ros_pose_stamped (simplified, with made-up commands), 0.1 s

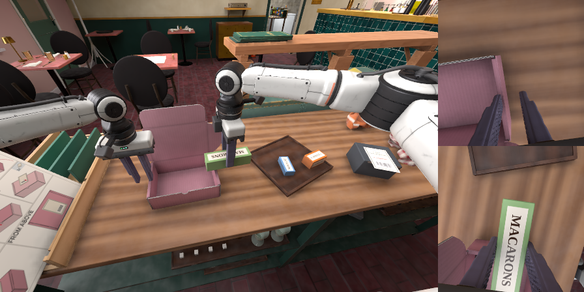R 516 -125 123, 0 0 -100, -100 -2 0, 44. L 523 153 83, 0 0 -100, 0 100 0, 29. Base. Head -12 42. Camera 150 -18 516, 73 -16 -67, -21 -98 0
right_pose: {position: {x: 0.5158, y: -0.1254, z: 0.1227}, orientation: {x: 0.714, y: -0.700, z: 0.003, w: 0.001}}
right_gripper: {position: 0.0440}
left_pose: {position: {x: 0.5234, y: 0.1531, z: 0.0835}, orientation: {x: 0.000, y: 1.000, z: -0.002, w: 0.001}}
left_gripper: {position: 0.0295}
base: {forward: 0.0000, left: 0.0000, turn_left: 0.000}
head: {pan: -0.211, tilt: 0.734}

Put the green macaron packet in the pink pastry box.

right_pose: {position: {x: 0.5133, y: -0.0799, z: 0.1207}, orientation: {x: 0.710, y: -0.704, z: -0.003, w: 0.000}}
right_gripper: {position: 0.0417}
left_pose: {position: {x: 0.5236, y: 0.1539, z: 0.0734}, orientation: {x: 0.000, y: 1.000, z: 0.003, w: 0.000}}
left_gripper: {position: 0.0297}
